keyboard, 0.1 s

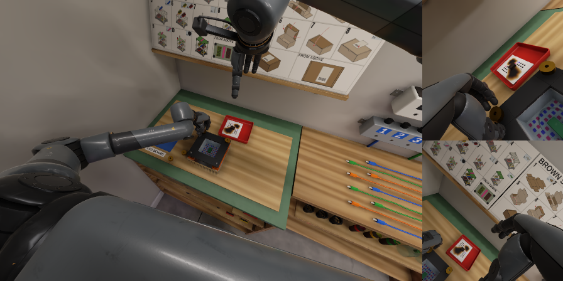R 78 257 377, 0 100 0, 27 0 96, 96, tips 17 -13 122, 29 106 123, 6 107 125, -18 107 121. L -41 607 472, 0 100 -3, -53 -3 -85, 35, tips 17 -21 124, 26 -72 125, 6 -72 124, -13 -40 66. Base. Head 16 56. Camera 711, 0 83 56, 100 0 0

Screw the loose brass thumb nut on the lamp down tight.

L> q12
